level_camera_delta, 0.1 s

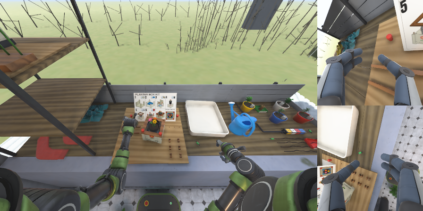R 389 673 258, 18 91 37, 29 31 -90, 49, tips 0 -34 145, 12 33 146, -12 33 146. L -286 793 593, -59 47 66, 71 70 13, 36, tips 0 27 145, 12 -26 147, -12 -26 147. Base. Head 0 46. Camera 928, 0 72 70, 100 0 0

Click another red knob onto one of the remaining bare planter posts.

R500500500500500500501t500500500i500500500m500500500 L500515516509462459501t500500500i500500500m500500500 B500500500
